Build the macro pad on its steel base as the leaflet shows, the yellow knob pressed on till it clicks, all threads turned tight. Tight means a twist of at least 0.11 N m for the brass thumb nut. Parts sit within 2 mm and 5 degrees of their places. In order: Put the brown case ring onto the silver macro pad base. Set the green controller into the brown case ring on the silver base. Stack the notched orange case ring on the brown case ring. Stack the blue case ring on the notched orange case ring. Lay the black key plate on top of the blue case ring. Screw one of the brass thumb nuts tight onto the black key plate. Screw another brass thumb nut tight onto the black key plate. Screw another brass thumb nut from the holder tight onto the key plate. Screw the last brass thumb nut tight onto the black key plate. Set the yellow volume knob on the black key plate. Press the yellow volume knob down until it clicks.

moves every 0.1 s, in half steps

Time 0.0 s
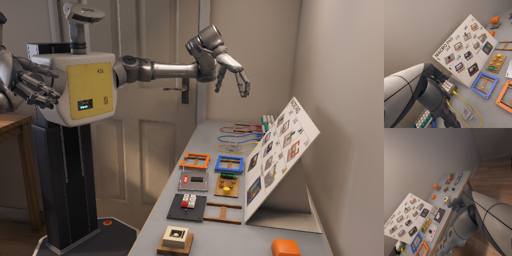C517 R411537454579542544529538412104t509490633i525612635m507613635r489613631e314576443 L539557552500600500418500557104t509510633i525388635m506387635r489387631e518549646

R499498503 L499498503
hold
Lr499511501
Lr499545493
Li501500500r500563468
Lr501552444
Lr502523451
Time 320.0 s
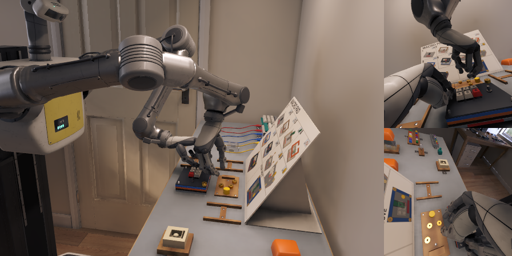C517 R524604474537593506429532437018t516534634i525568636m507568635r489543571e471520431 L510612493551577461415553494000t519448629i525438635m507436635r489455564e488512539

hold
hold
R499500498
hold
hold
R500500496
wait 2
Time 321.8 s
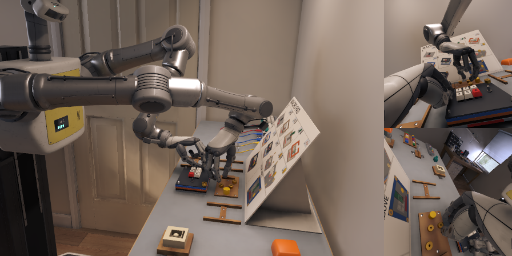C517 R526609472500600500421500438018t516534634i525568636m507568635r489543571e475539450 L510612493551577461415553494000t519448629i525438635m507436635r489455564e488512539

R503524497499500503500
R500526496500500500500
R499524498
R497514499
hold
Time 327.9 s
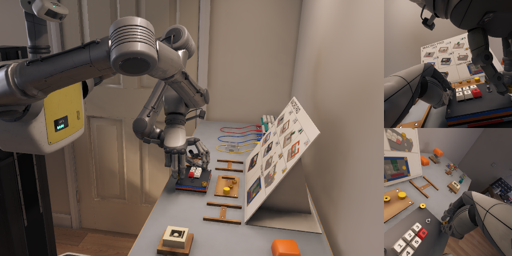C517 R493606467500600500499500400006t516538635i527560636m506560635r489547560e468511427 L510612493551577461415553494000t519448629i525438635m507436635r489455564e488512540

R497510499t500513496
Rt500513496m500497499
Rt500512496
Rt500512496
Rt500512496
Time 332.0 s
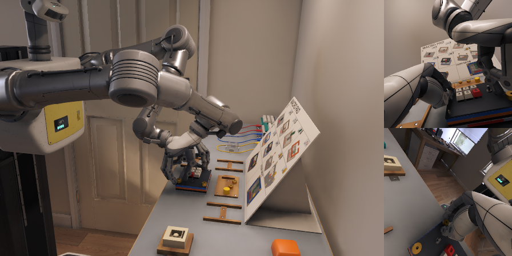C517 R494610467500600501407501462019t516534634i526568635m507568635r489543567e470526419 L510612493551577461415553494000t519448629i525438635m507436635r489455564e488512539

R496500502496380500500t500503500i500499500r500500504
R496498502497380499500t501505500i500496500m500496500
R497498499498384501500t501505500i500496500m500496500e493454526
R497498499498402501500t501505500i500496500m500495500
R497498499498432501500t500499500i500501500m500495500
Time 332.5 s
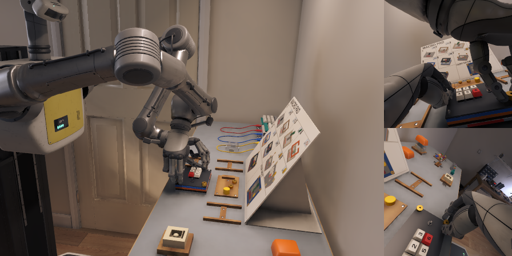C517 R493610467500600500481500402010t516538635i526564635m507564635r489543571e470515428 L510612493551577461415553494000t519448629i525438635m507436635r489455564e488512539

R498500501500484500500t500505498i499498499m500499499
R500500500499534498500t501513495i498493498m499496497r500501497
R502500499500578500500t502520493i498490497m499493496r500500497
R502500499500604500500t502521492m499492496r500500497
R501500497500618500500t502521492i498489496r500500497e505544476
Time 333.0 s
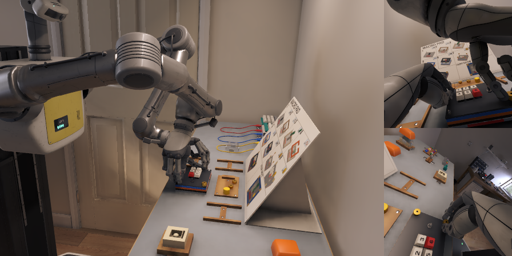C517 R493610468500600500450500413006t517541634i525564635m506561634r489544568e471520427 L510612493551577461415553494000t519448629i525438635m507436635r489455564e488512539

R501500497500620500500t502520492m500493497r500500497
R501500497500622500500t501521492r500500497
R500498496502622499500t501520492r500501497
R500498496502620499500t501520492i498488496r500501497
R498500496503620501500t501520492r500501497e472518414
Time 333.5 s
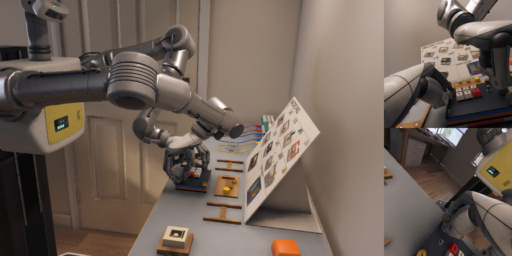C517 R494610467500600499400500500006t517541634i526564635m506561634r489545563e469528414 L510612493551577461415553494000t519448629i525438635m507436635r489455564e488512540

R498500496503620501500t501520492
R498498496502620499500t501520492r500501498
R498498496502622499500t501520492
R497498497502618499500t501520492r500502499
R497498499504598500500t500520492m500495498
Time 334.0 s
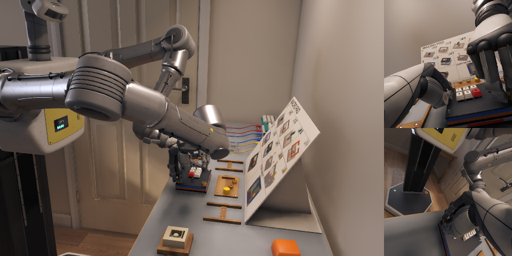C517 R494610466500600499449501586005t517541634i526564635m506561634r489546560e456527390 L510612493551577461415553494000t519448629i525438635m507436635r489455564e488512540

R497498499504568500500t500515495i498491497m500496499
R498498501502516499500t500505498i499497499m500499499r500499500
R499500503500468500500t500499500i500501500m500500499
R502500504500424500500m500500499e543518552
R500500504500396500500i500501500m500501500
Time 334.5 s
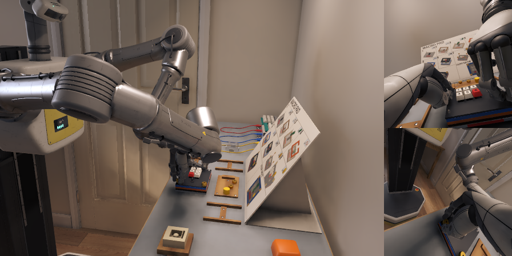C517 R494610466500600500459500591009t517539634i526565636m506562634r489546560e456527389 L510612493551577461415553494000t519448629i525438635m507436635r489455564e488512540

R500498504500384500500t500499500m500501500
R499500503498380501500t500498500i500502500m500503500
R499500503498380501500
R500498504497380499500i500501500m500502500e541490602
R498498505497382499500
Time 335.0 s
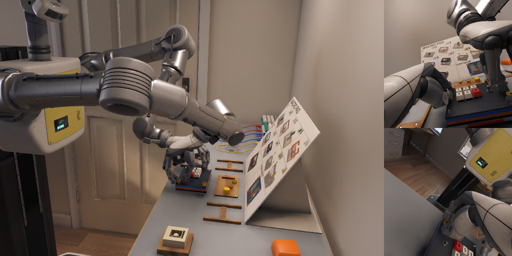C517 R494610467500600501400500502013t516537634i526568636m506565634r489546560e468529412 L510612493551577461415553494000t519448629i525438635m507436635r489455564e488512539

R497498503497380499500t500499500r500499504
R496500502497380499500t500498500m500501501r500499506e513468568
R498498501497380499500t500500501i500497500r500498510
R497498499497380499500t501503500i500494499m501497501
R497498499497384499500t501504500i500494499
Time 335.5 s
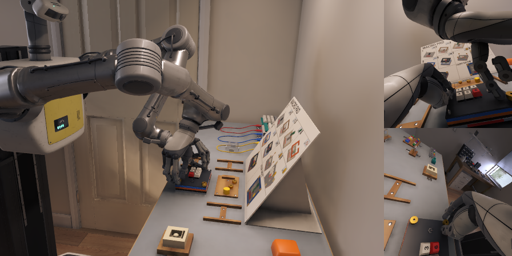C517 R493610467499600500448500415013t516537634i526565636m506566635r489544570e470520426 L510612493551577461415553494000t519448629i525438635m507436635r489455564e488512539

R498498501499404498500t501505500i500494500m500496500e492458516
R498498501499432498500t500499500i499500500m500495500
R500498500499484498500t501507497i498496498m500497498r500500499
R500500500499534498500t501516494i498492496m500494496r500500497
R502500499500578500500t502519493i498489496m499493496
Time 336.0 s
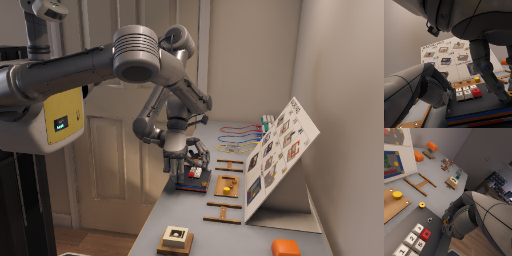C517 R493610467501600500483500401008t517539634i526563635m507562635r489544570e469515428 L510612493551577461415553494000t519448629i525438635m507436635r489455564e488512540

R502500499500604500500t501516495i498491497m499493497r500500497
R502500499500616500500t501517494i498490497m499492497r500500497
R501500497500620500500t501519493i498489496m500492496r500500497e503546464
R501498497502620499500t501520493m500491496r500500497
R501498497502620499500t501520492i497488495r500501497
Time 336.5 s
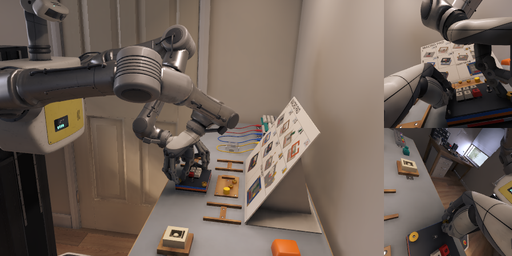C517 R494610467500600499409500459005t517541634i527563635m506561634r489544565e470526421 L510612493551577461415553494000t519448629i525438635m507436635r489455564e488512539

R500498496502620499500t501520492r500501497
R500500496503620501500t501520492r500501497e470514415
R498500496503620501500t501520492i497487495r500501498
R498498496502618499500t501520492
R498498496502620499500t501520492r500502499
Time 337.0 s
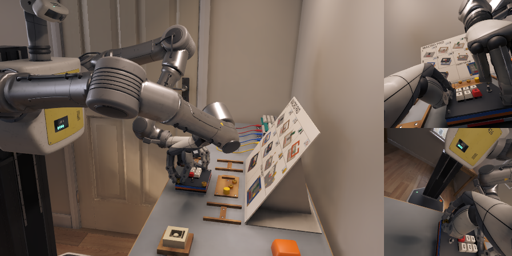C517 R494610467499600499419500559005t517541634i527563635m506560634r489545561e462529399 L510612493551577461415553494000t519448629i525438635m507436635r489455564e488512540

R497498499502616499500t501519492
R497498499502596499500t501519492
R498498501502570499500t501519492
R498498501502540499500t501519493
Rt501519492i496487495m500493497
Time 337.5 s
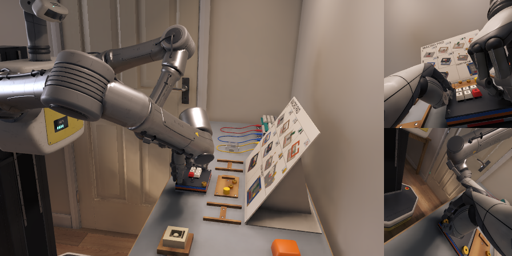C517 R493610466499600500479500598004t517541633i527563635m506560634r489547560e451525384 L510612493551577461415553494000t519448629i525438635m507436635r489455564e488512540

Rt501520492
Rt500516494i496489496m500495498
Rt500516494
Rt500516494
R499498503t500516494i497487495
Rt500516494
Rt500516494
Rt500517494
Rt499517494
Rt499517494
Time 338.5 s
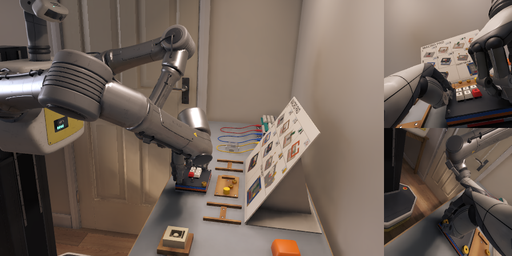C517 R493610466499600500480500598006t517540634i526563635m506560634r489547560e451525384 L510612493551577461415553494000t519448629i525438635m507436635r489455564e488512540

R499498503500488500500t500509497i499494498m500497499
R501498502500466500500t500501500i500501500m500501500
R502498504500436500500t500499500
R500498504500406500500m500501500
R500500504500388500500t500499500i499500500m500501500e562516589
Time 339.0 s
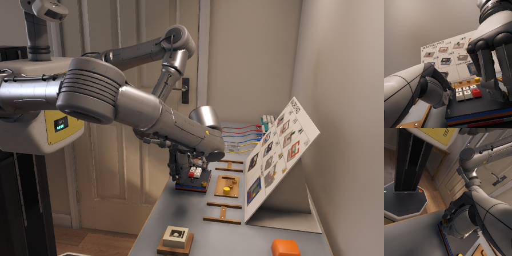C517 R494610467500600501443499582009t516538634i526565636m506562635r489547560e457529391 L510612493551577462415553494000t519448629i525438635m507436635r489455564e488512540

R500500504498382501500i500501500m500502500
R500498504497380499500t500498500i500503500m500504500
R499500503497380499500t500498499
R499498503497380499500i500501500
R499500503496380500500t500499500m500501500r500498504
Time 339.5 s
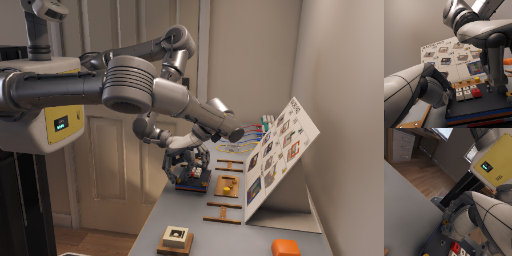C517 R494610467500600501400500492015t516536633i526568636m506565635r489547560e469529414 L510612493551577461415553494000t519448629i525438635m507436635r489455564e488512539

R497498503496380500500t500499501r500497507e516468578
R496500502497380499500t500499501m501501501r500497507
R497498499497382499500t500501501i499496500m501498501r500499507
R497498499497382499500t501505500i499494500m501496500
R497498499497392499500i500494500m500494500r500500503e493456520
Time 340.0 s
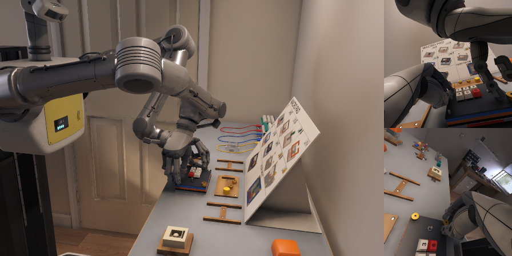C517 R493610467500600500457500410012t516536635i526565636m507564636r489544570e470520426 L510612493551577461415553494000t519448629i525438635m507436635r489455564e488512540

R498500501497414499500t501506500i500499500m500497500
R500500500500458500500t500504499i499495499m500498499
R500500500500510500500t501513496i498491497m499495497r500500498
R502500499500558500500t502520492i498486495m499491495r500500497
R503500501500592500500t502522491m499490495r500500497
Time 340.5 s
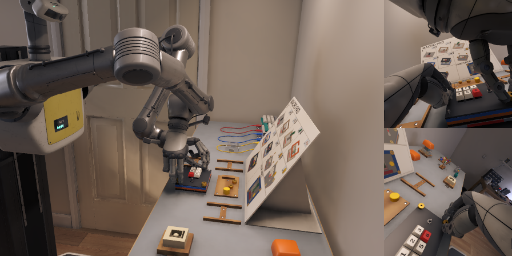C517 R493610468500600500476500403006t517540634i526563636m506561635r489544570e470517428 L510612493551577461415553494000t519448629i525438635m507436635r489455564e488512540

R503500501500612500500t502523491i497486495m500490496r500500497e507542484
R502500499500618500500t502522492r500500497
R501498497500620500500t502521492i496486495r500500497
R500500496502620499500t502521491i496485494r500500497
R500500496502620499500t502521491r500501497
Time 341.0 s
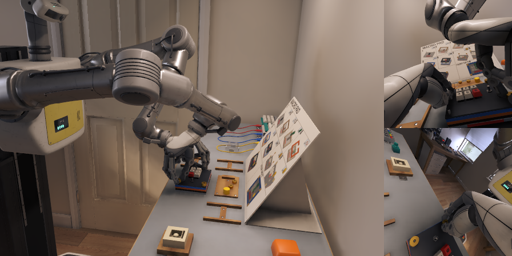C517 R493610468500600499405500469005t517541634i527563636m507560635r489544565e470527419 L510612493551577461415553494000t519448629i525438635m507436635r489455564e488512540

R500498496502620499500t502522491r500501497
R501500497502620499500t502522491e466512410
R498500496502620499500t502522491r500501498
R498498496502620499500t502522491m499492496
R498498496502620499500t502522491r500501499
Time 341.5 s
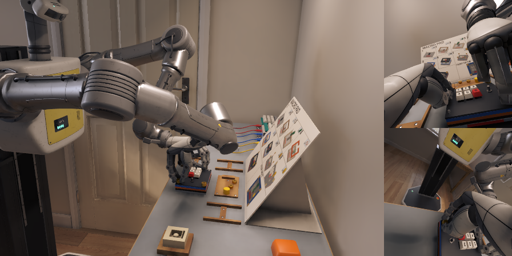C517 R494610467500600499425501567005t517540634i527563636m506559635r489545561e461529397 L510612493551577461415553494000t519448629i525438635m507436635r489455564e488512540

R499498498503608501500t502522491r499501499
R497498499504586498500t502522491i496485494m500493497
Rt501511496i498492497m500496498
R499498503502490499500t500500501i501500500m501500500r501499501
R502500504500442500500t500499500i501500500m500501500e533514538
